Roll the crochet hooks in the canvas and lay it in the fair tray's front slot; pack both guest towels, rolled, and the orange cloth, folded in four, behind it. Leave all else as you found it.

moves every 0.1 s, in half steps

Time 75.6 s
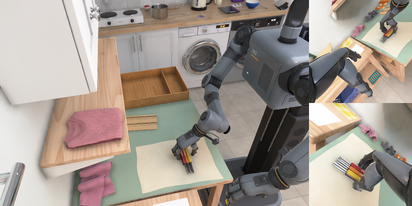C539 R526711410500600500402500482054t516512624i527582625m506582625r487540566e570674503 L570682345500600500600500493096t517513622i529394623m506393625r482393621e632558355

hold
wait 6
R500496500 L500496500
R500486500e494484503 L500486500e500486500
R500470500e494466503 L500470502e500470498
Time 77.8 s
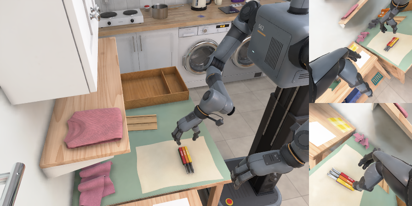C539 R526683410500600500402500482054t516512624i527582625m506582625r487540566e570646503 L570655346500600500600500493096t517513622i529394623m506393625r482393621e631530355

hold
hold
hold
hold
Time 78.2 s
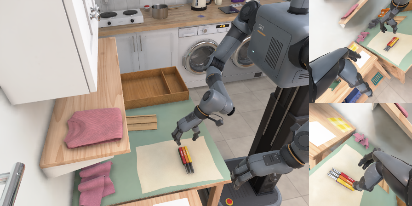C539 R526684410500600500402500482054t516512624i527582625m506582625r487540566e570646503 L570655345500600500600500493096t517513622i529394623m506393625r482393621e631530355

R507502505500498500500i500499500m500499500
R511510513500496500500t500501500i500498500m500498500
R516516520500494500500t501504500
R523520524500492500500t500502500i500498500m500498500
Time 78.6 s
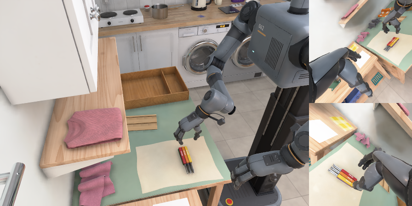C539 R529686413500600500402500478050t517514624i527581625m506580625r487540566e571647506 L570655345500600500600500493096t517513622i529394623m506393625r482393621e631530355

R529526531500492500500t500503500
R534530537498490500500t500506499i500496499m500496499r500500498
R536534538498488500500t500501500i500499500m500499500r500500501
R534534541500488500500t500504500i500497500m500497500r500500499
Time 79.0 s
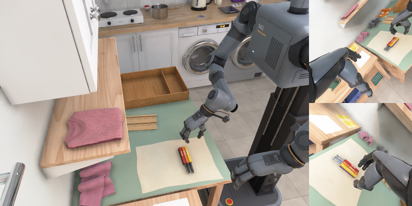C539 R537693421500600499405500470044t517517623i526578624m506578624r487540566e575650517 L570655345500600500600500493096t517513622i529394623m506393625r482393621e631530355

R536534538500490500500t500500501r500500501e515500551
R534534537500490500500t500502500i500499500m500499500
R530530533500490500500t500507499i500497499m500497499r500500499
R525524528500492500500t500501500i500499500m500499500r500500501
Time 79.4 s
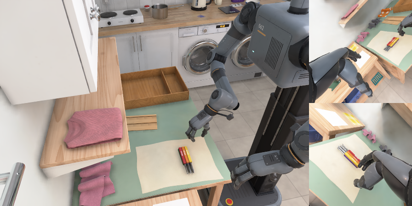C539 R544700429500600499407500463037t517522623i526575624m506575624r487540566e579650527 L570655345500600500600500493096t517513622i529394623m506393625r482393621e631530355

R520516520500494500500t500504500i500498500m500498500r500500499
R514512515t500498501r500500501
R507506507t500498500
hold
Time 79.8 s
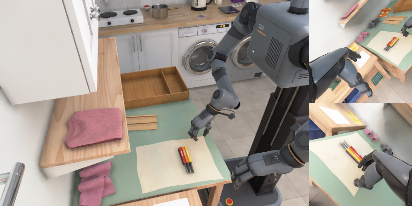C539 R546702431500600499408499461037t517520624i526574624m506574624r487540567e581649531 L570655346500600500600500493096t517513622i529394623m506393625r482393621e631530355

R500500500
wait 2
Lr500502500
R500500500500498500500 Lr502520501
Lr504551488
Lr505561459
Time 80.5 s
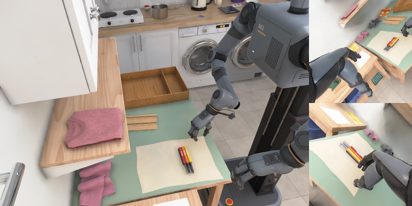C539 R546702431500600499408500461038t517519623i526574624m506574624r487540567e581649531 L570655345500600500600500493096t517513622i529394623m506393625r484419621e632530355

Lr503542450
hold
hold
Lr500500494
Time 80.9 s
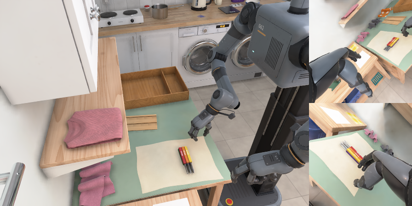C539 R546702431500600499408500461038t517519623i526574624m506574624r487540567e581649531 L570655345500600500600500493096t517513622i529394623m506393625r487461571e632530355

Lr500499496
L501500506504498500500r500499497
L496504517512492501500
L489508533524482503500
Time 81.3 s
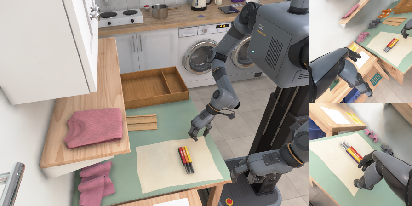C539 R546702431500600499408500461038t517519623i526574624m506574624r487540567e581649531 L570655347500600504600501495096t517513622i529394623m506393625r487460567e631531354

L483510550537474504500
L477510565549466503500
L468506576562456502500
L461496585575448502500
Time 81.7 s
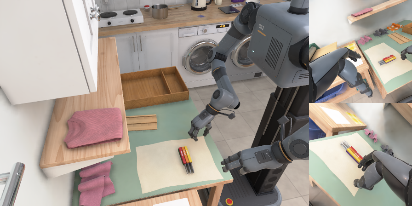C539 R546702431500600499408500461038t517519623i526574624m506574624r487540567e581649531 L564657362492592538598500522096t517513622i529394623m506393625r487460567e632537347

L453486587585440501500
L446478584596434498500e507566453
L439468571608430495500e505574455
L433460553618424492500e512584457
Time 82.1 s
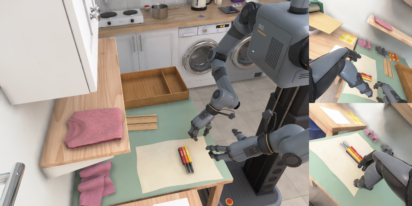C539 R546702431500600499408500461038t517519623i526574624m506574624r487540567e581649531 L552651382462547580577468555096t517513622i529394623m506393625r487460567e634551337

L433458533624422489500
L436464507631420486500
L442474484637416484500
L454492463641416483500e529608485
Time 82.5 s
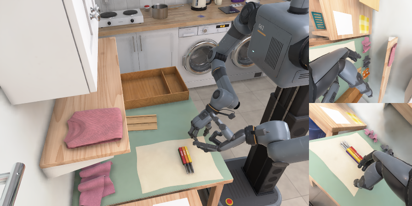C539 R546702431500600499408500461038t517519623i526574624m506574624r487540567e581649531 L536641384418480553540413529096t517513622i529394623m506393625r487460567e638572330

L467516449643416483500e534612494
L482538444645414483500
L499560448643414483500
L514580460639416484500
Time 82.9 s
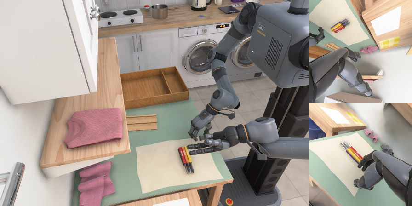C539 R546702431500600499408500461038t517519623i526574624m506574624r487540567e581649531 L531648369408482464535420451096t517513622i529394623m506393625r487460567e646597331

L526590477633418484500e536598534
L536596494627418485500e532586539
L540596514619420484500e531582545
L542592532609424483500e529576549
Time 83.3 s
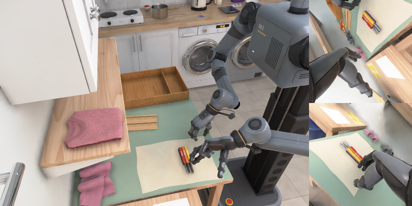C539 R546702431500600499408500461038t517519623i526574624m506574624r487540567e581649531 L539672366448550431570478432096t517513622i529394623m506393625r487460567e653617339

L541580546599430484500e527566549
L538568552589434485500e525556550
R500498500 L534554555579442484500e521546546
L528542553567452485500e516538543
